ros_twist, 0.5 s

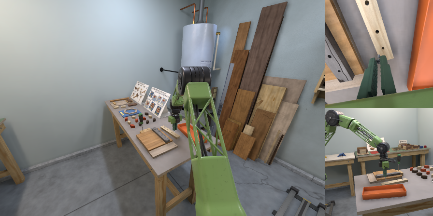R 945 -103 71, -1 1 -100, 38 -92 -1, 9. Base. Camera 31 177 670, 91 -17 -38, -19 -98 0

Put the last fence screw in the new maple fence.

twist: {linear: {x: 0.012, y: -0.017, z: -0.021}, angular: {x: 0.00, y: 0.00, z: 0.00}}
gripper: {position: 0.000}
cmd_vel: {linear: {x: 0.000, y: 0.000}, angular: {z: 0.000}}
